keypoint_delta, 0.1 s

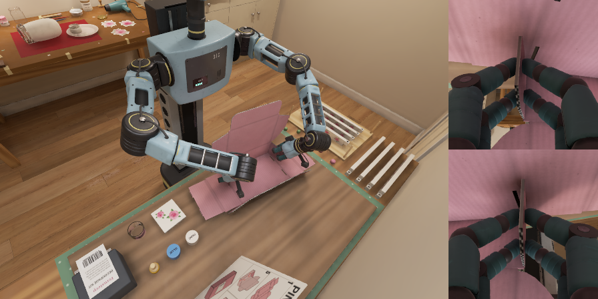R 54 716 473, -17 85 49, -94 0 -34, 0, tips 18 -7 128, 19 7 128, -19 7 128, -19 -7 128. L 276 728 596, -35 83 43, -77 0 -64, 0, tips 18 4 130, 19 -8 131, -19 -7 130, -19 5 129. Base. Camera 782, 5 77 64, 100 -6 0

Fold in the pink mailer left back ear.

R540500525454502479462501465t500510495i500482490m500481489r500517490 L499504501503501498503500498t501474482i500540467m500537471r500464471 B500500500
